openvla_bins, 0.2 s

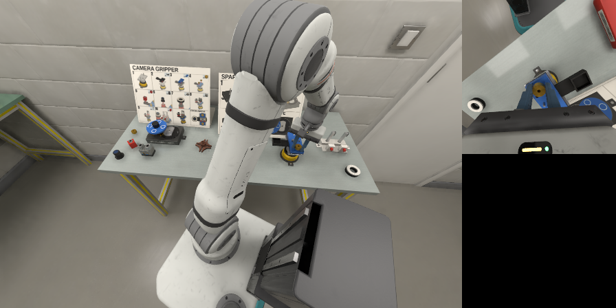R 283 -31 676, 0 61 79, -83 -44 34, 25. Base. Head -62 52. Camera 632, 0 -62 -79

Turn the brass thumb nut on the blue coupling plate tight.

128 128 128 128 128 128 40 128 128 128 128 128
